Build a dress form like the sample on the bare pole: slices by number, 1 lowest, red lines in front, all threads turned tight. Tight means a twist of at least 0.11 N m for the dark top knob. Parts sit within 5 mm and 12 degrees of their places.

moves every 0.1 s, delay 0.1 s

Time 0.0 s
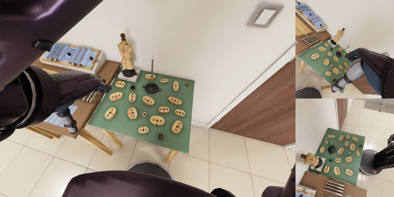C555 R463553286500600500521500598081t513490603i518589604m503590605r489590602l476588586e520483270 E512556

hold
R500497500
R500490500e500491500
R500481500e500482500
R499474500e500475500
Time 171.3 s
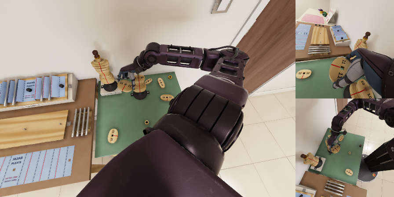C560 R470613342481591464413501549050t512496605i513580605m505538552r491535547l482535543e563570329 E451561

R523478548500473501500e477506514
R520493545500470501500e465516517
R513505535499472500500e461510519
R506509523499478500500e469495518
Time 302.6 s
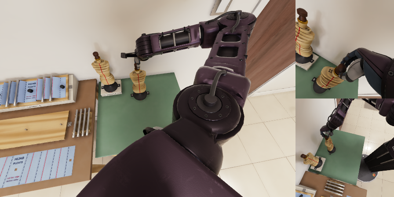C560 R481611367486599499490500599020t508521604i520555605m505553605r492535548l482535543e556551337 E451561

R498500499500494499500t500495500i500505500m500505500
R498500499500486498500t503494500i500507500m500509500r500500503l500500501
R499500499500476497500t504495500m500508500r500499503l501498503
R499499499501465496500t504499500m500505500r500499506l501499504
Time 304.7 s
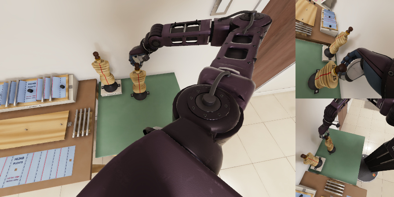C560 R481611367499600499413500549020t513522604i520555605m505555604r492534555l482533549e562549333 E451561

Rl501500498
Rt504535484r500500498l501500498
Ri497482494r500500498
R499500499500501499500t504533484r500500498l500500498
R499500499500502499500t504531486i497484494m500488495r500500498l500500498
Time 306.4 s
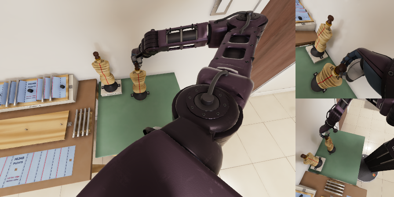C560 R481611367492600496455500589018t508523604i520555605m505553604r492535547l482535543e560550335 E451561

R498500499499513501500
Rt511523492m500495498
Rt511522492
Rt512522492
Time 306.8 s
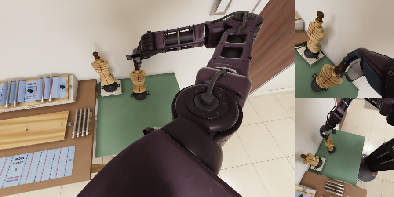C560 R481611367490599497465500594017t508524604i520555605m505552604r491536547l482535543e559551335 E451561

hold
Rt510516495i498491497m500496498
R497499499500499500500t503506499i499497499m500499499
R496499499500497500500t500499500i500501500m500501500
R496500499500496500500t500497500i500503500m500503500
R497500499500494500500t501495500i500505500m500505500
R498500498501487498500t504494500i500507500m500509501r500499504l500500502
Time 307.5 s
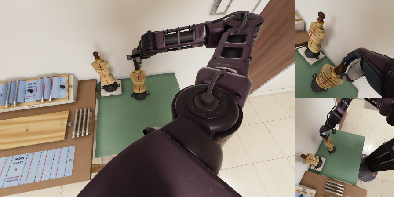C560 R481611367490599496462500593023t506520604i520557605m505554604r491536547l482535543e559551335 E451561

R499500499501478497500t506495500i500504500m500508501r500499503l500499503
R499500498502469496500t504498500i500502500m500505501r500498506l501498505
R499499498503464496500r500500503
R499499498504462497500r500500503l500500503
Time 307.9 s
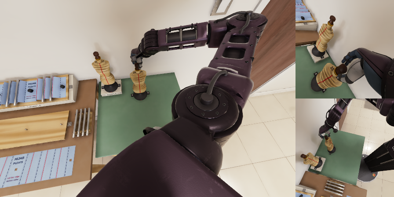C560 R481611366496600496436500577034t512515604i520562605m505562605r491534552l482533547e562550334 E451561

R499499498504464497500r500500502l500500501
R499500499504470498500r500499502l500500502
R499500498503477499500r500500501
R499500499502487500500r500500501
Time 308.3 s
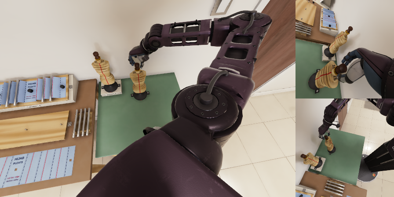C560 R481611366500600500410500543034t512516604i520562605m505563605r491534554l482533549e562549333 E451561

hold
hold
hold
Rt501511500i500490500m500490500
Rt501508499i500496499m500497499l500500499
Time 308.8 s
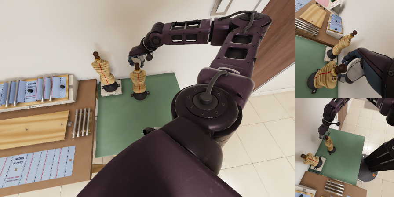C560 R481611366500600501407499536034t512516604i520562605m505562605r491534555l482533550e562550333 E451561

Rt500503500i500497500m500497500l501500500
Ri500499500m500497500
Rt501514497i499492499m500492499r500500499l501500499
Rt503527491i498485496m499486495r500500497l500500498
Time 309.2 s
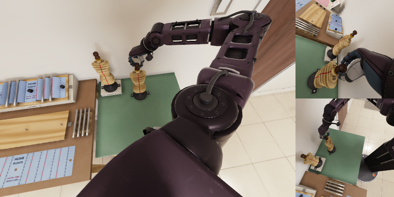C560 R481611366500600501407499536022t512521604i520556605m505556605r491534555l482533550e562550333 E451561

Rt504534484i498482493m499484492
Rt504533485l501500498
Rt504534484i498481493m500484492r500500498l501501498
R498499499500501499500m500484493r500500498
Rr500500498l500500498
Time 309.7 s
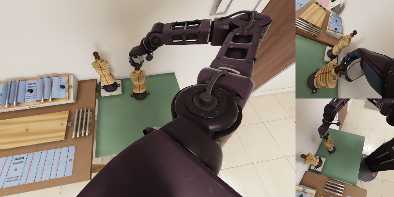C560 R481611366500600501407499536018t513524604i521555605m504554604r492534552l483533547e562550333 E451561

R498499498500502500500t504531486i496483494m500486494r500500498l500500498
R499500499t504529488i495486495m501487495r500500498
R499500499500502500500t504526490i496487496m501488495r500501498l500500498
R499500499500505500500t504524491i496488496m500489495r500501498l500501498
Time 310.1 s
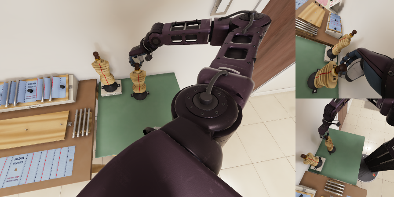C560 R481611366500600501407500538018t512523604i521554605m505554605r492534549l482533545e562550333 E451561

R499500499499510500500t504522492i497488496m500490496
R499500500498516501500t504521493i497489496m500491496r500501499
R499500500497522502500t505520493r500501499l500501500
R499500501497526502500i498490497
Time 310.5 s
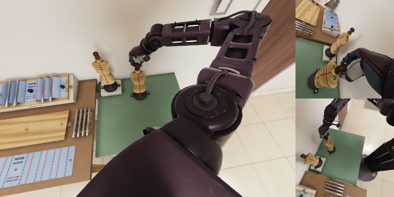C560 R481611366500600500412500548019t510523604i520554605m505555605r492535548l482534543e562550333 E451561

R500500501497527502500
R500500501498525502500t509523492i498489496m500489495
R499500500498521502500t510525491i497487496m500489496
R498499499499514502500t511525491i497487495
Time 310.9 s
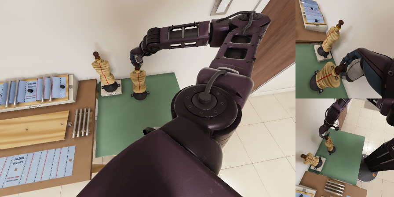C560 R481611367496600497435500576018t507523604i521554605m506554604r492536547l482535543e561550334 E451561

R498499499499507501500i497487495m499490496
Rt513525491
hold
Rt513524491m499492497
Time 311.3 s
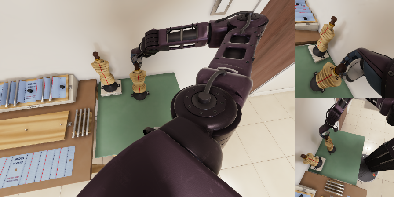C560 R481611367494600496442500582017t508523604i520554605m505552604r492536547l482535543e561550334 E451561

Rt511518494i498490497m500494498
R497499498500499500500t504506499i499497499m500498499
R497499498500497500500t500499500i500501500m500501500
R497500498500495500500t500497500i500503500m500503500
R497500497501494499500t500496500i500505500m500505500
R498500498501488498500t504494500i500507500m501509500r500500501l501498502
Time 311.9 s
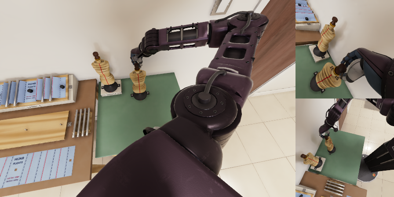C560 R481611367494600496440500580022t507521604i520556605m505554604r492536547l482535543e561550334 E451561

R499499498502482498500t505495500i500505500m501508500r500498505l500499502
R500499499502479498500t504497501m500505501r500499504l500498505
R500499499502480499500t503500501l500499504
R499500499501487499500r500500502l500500502
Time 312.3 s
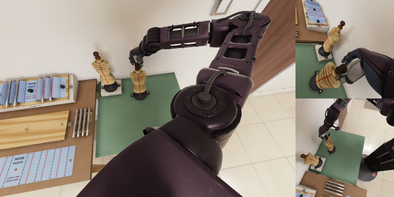C560 R481611366498600497425500566035t511515604i520562605m506563605r492534551l482534545e562550334 E451561

Rl501500501
Rr500500502l501500501
R499499499500500500500l501499502
Rr500500502l500500502
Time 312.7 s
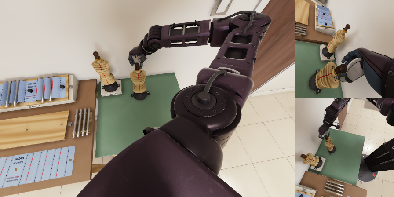C560 R481611366499600498418500557034t513516605i520562605m505563605r492534554l482533550e562550333 E451561

hold
Rt500506500i500490500m500490500r500499502
hold
Rt500506500i500495500m500495500
Rt500502500i500499500m500499500
Rt501515496i499494498m500494497r500500499l500500499
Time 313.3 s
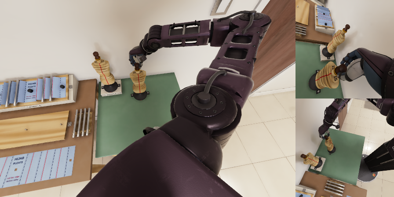C560 R481611366499600498418500557021t513521605i520555605m505555605r492533555l482533550e562550333 E451561

Rt503528489i498486495m500487494r500500497l500500498
R499500499t504536483i497482493m499483491l501500498
Rt504534484l501500498
Rt504534484i497482493m499482492r500500498l501501498
R499500500500501500500t504533485m500483493r500500498
Rt504531486i497483494m500484493r500500498l500500498
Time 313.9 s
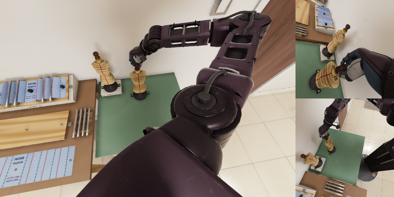C560 R481611366499600498418500558018t513523604i521553605m505554605r492533552l483534547e562550334 E451561

R499500499500502500500t503528488i497486495m500486494r500500498l500500498
R499500499500502500500t503525491i497488496m500488495r500500498
R499500500500502500500t503522492i498489496m500489496r500500498l500500498
R499500500500505500500t503521493i498489497m500490496r500501498
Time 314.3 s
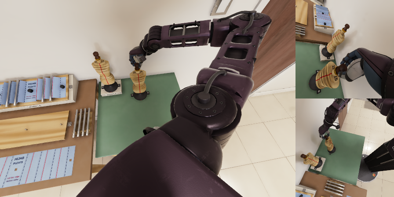C560 R481611366498600498420500559019t512522604i520554605m505554605r492533550l482534545e562550333 E451561

R499500500499510501500t502519494i498490497l500501498
R499500500498516501500
R500500500498522502500t504519494i498491497m500491496r499501499
R500500500498525502500l500501499
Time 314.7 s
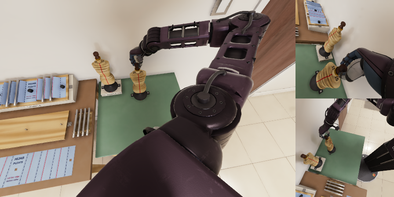C560 R481611366496600496432500573020t509522604i520553605m505555605r492534548l482534543e562550334 E451561

R500500500498527503500t507520494m499490496
R500500500498525503500t508522493i498490497m499489496r500501499
R500499500499521503500t510524492i498489496m499488495
R499499500499514502500t511524492i498488496
